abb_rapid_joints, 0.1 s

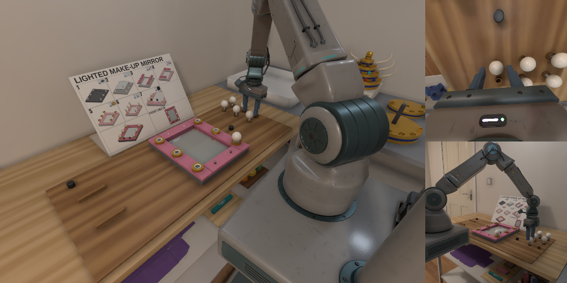R joints 31 46 -17 99 21 37 37, 449 -365 68, 1 0 -100, 99 -11 1, 48. Torso joints 541. Base. Camera 19 410 534, 52 -62 -59, -77 -64 0
MoveAbsJ [31.3,46.5,-16.7,98.9,20.9,37.4,36.7], vmax, fine, tool0;
g_MoveTo 48.3;
Set_torso [540.9];
Set_base [0.0,0.0,0.0];

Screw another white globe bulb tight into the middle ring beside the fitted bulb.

MoveAbsJ [31.9,48.2,-15.9,98.8,21.5,35.6,36.0], vmax, fine, tool0;
